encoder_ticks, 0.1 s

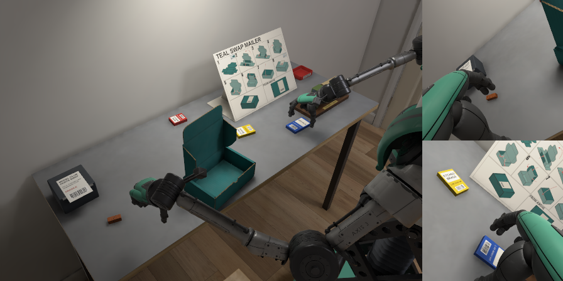R joints 55 70 -82 122 24 -64 82, 434 -251 95, 2 -1 -100, 98 -20 2, 81, tips 15 -1 124, 23 95 125, 7 95 126, -10 40 66, -21 39 59. L joints 26 40 5 78 55 -69 -29, 562 444 163, 9 -3 -100, -96 28 -9, 81, tips 15 1 124, 24 -95 125, 7 -95 125, -10 -40 66, -21 -39 60. Torso joints 342. Base. Camera 85 839 919, 44 -61 -65, -81 -59 0
2669,2842,1114,3441,2322,1324,2983,81,15,-1,124,23,95,125,7,95,126,-10,40,66,-21,39,59,2346,2502,2100,2934,2674,1258,1724,81,15,1,124,24,-95,125,7,-95,125,-10,-40,66,-21,-39,60,342,0,0,2048

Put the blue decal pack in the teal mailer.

2649,2917,1126,3424,2335,1383,2986,81,15,-1,125,23,95,125,7,95,126,-10,40,66,-21,39,58,2347,2502,2099,2933,2674,1258,1724,81,15,1,124,24,-95,125,7,-95,125,-10,-40,65,-21,-39,59,342,0,0,2048
